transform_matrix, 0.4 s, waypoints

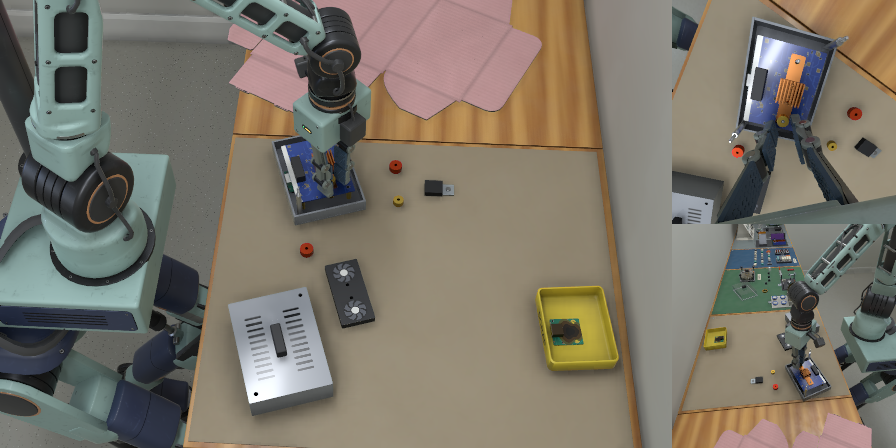R 354 135 61, 0 0 -100, 68 74 0, 22. Base. Camera 417 -712 1176, -4 56 -82, 100 6 -1
matrix: -0.735 0.678 -0.001 0.354 0.678 0.735 0.003 0.135 0.003 0.001 -1.000 0.061; gripper: 0.022
base: 0.000 0.000 0.000

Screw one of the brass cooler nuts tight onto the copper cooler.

matrix: -0.833 0.554 0.006 0.354 0.554 0.833 -0.002 0.136 -0.006 0.002 -1.000 0.061; gripper: 0.015
